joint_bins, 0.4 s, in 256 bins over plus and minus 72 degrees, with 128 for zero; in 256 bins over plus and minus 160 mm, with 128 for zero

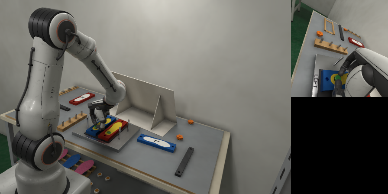R joints 6 6 132 47 47 -125, 494 91 55, 3 1 -100, 49 87 2, 4, tips 25 48 155, 26 83 157, 9 64 90, -14 61 81, -31 59 73. Torso joints 501. Base. Camera -344 -496 683, 85 34 -39, 42 -90 11

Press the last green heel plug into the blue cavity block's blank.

128 130 128 130 127 126 0 128 128 128 128 128 128 128 129 129 128 128 128 128 128 128 128 128 128 128
